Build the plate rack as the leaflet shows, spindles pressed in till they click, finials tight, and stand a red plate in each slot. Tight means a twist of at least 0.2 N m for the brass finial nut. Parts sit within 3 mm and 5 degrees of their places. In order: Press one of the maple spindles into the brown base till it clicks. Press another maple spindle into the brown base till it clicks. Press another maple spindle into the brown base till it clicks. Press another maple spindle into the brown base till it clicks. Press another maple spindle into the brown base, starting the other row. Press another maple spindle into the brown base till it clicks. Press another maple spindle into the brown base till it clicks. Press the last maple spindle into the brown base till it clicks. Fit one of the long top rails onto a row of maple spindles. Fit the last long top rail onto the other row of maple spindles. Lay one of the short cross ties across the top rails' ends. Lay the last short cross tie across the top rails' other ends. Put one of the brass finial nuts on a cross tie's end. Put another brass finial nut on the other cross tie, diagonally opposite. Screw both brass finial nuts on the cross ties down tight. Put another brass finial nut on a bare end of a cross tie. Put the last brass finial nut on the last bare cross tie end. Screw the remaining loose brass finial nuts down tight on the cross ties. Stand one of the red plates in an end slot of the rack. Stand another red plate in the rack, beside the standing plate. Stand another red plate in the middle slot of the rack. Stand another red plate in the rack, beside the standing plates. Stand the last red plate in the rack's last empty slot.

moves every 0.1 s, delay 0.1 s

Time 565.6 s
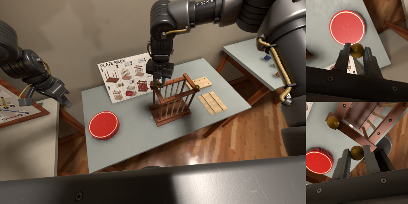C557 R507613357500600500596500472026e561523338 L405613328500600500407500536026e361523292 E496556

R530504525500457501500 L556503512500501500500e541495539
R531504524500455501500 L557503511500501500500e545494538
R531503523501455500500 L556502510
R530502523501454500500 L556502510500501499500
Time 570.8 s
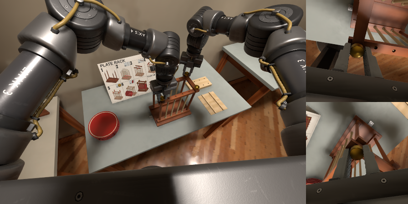C557 R549629391500600500591500458025e577542340 L510629346500600500597500523026e459529326 E496556

R501502500500558500500e499501500 L501503500500558500500e499504501
R501502500499558500500e499500500 L501503500500558500500
R501502500499558500500e499501500 L501503500500558500500e501501500
R501502500500558500500e499502500 L501503500500558500500e500503501
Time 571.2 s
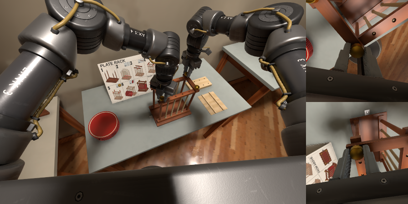C557 R549628391500600500532500405025e577541340 L510629346500600500584500445026e459529326 E496556

R501502500500557500500e499501500 L501503500500557500500e500503501
R501502500500558500500e499501500 L501503500500558500500e500501500
R501502499499558500500e499501500 L501503500500559500500e501502500
R501502499499558500500e499501500 L501502500500558500500e501501500
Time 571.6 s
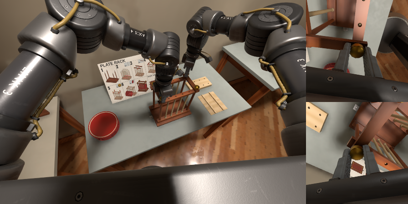C557 R549629391500600500453500412025e577541340 L510629346500600500518500402026e459529326 E496556

R501502499500558500500e500502500 L501502500500558500500e501502500
R500502499500558500500e500502500 L501502500500558500500e500504501
R500502499499556500500 L501502500500556500500
R500502499499545500500e499501500 L501502500500545500500e503498499
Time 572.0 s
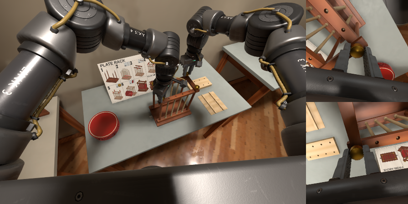C557 R549629391500600500404500474025e577541340 L510629346500600500441500420026e459529326 E496556

R500502499500531500510 L501503500500532500510
R500502499500516500500 L501502500500517500508
hold
hold
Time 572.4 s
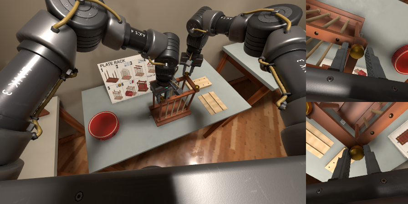C557 R549629391500600500402500520034e577542340 L510629346500600500410500456034e460528325 E496556

R500499499500497500500 L499500500500497500500
R500499499500478500500 L499500500500478500500
R500500500500457500500 L500500500500456500500
R500500501500445500500e496487499 L500500500500445500500
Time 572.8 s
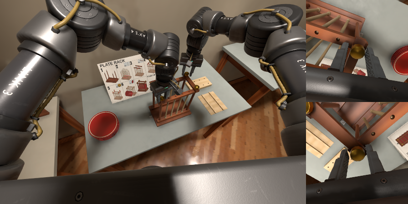C557 R549629391500600500400500510035e577542340 L510629346500600500416500446034e459529325 E496556

R499500501500442500500 L500500500500442500500
R500499499500442500500 L500500499500442500500
R499499499500442500500e498494500 L499500500500442500500
R500499500500442500500e497500501 L500501500500442500500
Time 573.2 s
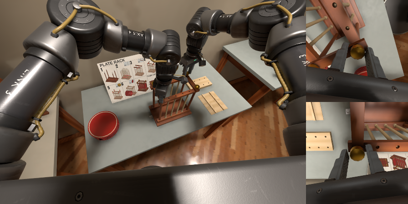C557 R549628391500600500423500436035e575536339 L510628346500600500479500402034e457534327 E496556

R500501500500443500500 L500500500500443500500e500506501
R500501500500443500500e500501500 L500500500500443500500e501502500
R500500500500442500500 L500500500500442500500e499498500
R500500499500443500500e500501500 L500500499500442500500e500499500
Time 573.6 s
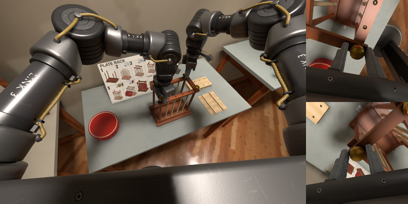C557 R549629391500600500495500400035e575536339 L510629346500600500557500418034e456539328 E496556

R500499500500442500500e501502500 L500500499500442500500e500501500
R500500499500442500500e501503500 L500500499500443500500e501500500
R500499500500442500500e500500500 L500500500500443500500e500500500
R500500500500443500500e500499500 L500500500500443500500e500499500
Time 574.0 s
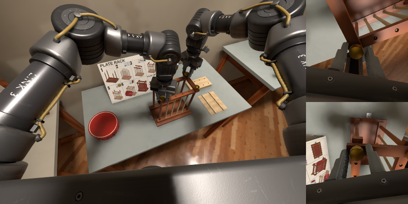C557 R549629391500600500569500428035e575536340 L510629346500600500599500486034e456538328 E496556

R500500500500442500500e500500500 L500500500500442500500e501499500
R500500500500443500500e500501500 L499500500500442500500e501501500
R500500500500442500500e500500500 L499500500500442500500e500501500
R500500500500442500500e500500500 L500500500500442500500e500501500
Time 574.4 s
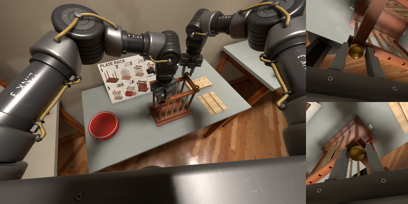C557 R549629391500600500600500501035e575537340 L510630346500600500578500563034e456539328 E496556

R500499500500442500500e500500500 L500499500500442500500e500499500
R500500499499442500500e500501500 L500500499500442500500e500499500
R500500499499442500500e500500500 L500500499500442500500e500500500
R500500500500443501500e500499500 L500500500500443500500e500500500
